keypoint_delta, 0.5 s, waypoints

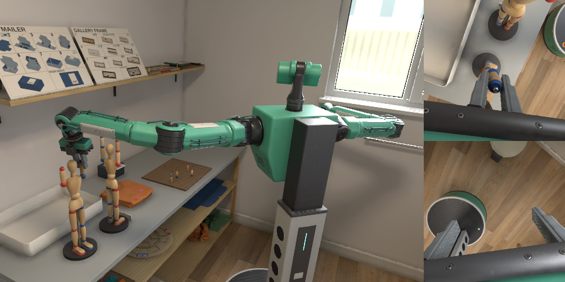R 713 647 1876, 0 100 0, 95 0 30, 110. L -480 548 1150, 6 97 24, 97 0 -23, 18. Base. Camera 927, 2 34 94, 100 -6 0

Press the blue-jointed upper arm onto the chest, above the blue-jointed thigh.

R501500500 L502512501482499504517499496 B500500500
